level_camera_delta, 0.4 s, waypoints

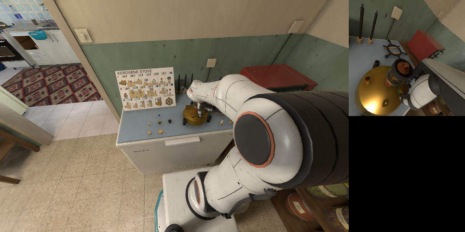R 198 588 524, 0 100 -1, 77 0 64, 15, tips 21 41 177, 22 92 179, 10 63 99, -14 59 88, -31 58 80. Base. Head -8 50. Camera 708, 0 77 64, 100 0 0

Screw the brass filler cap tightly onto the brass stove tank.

R499499501500500500507t494496499i507502499m500500499r500500499l500500500 B500500500
